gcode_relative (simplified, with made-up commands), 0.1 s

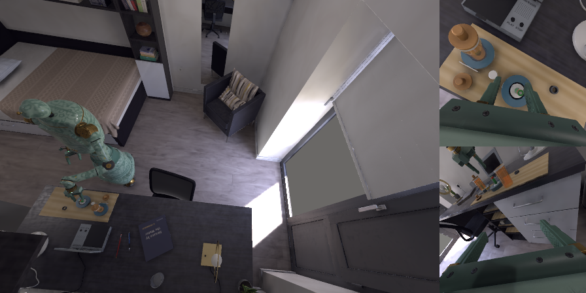R 197 -91 783, 70 61 -37, 52 -79 -31, 110. L 520 257 892, 43 19 -88, 43 -90 2, 49. Base. Camera 596 1337 2445, -52 -3 -85, -24 97 11

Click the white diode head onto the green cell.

T2 G91 G1 X-0.5 Y6.5 Z-5.2 A-0.1 B0.2 C3.7 S53.0
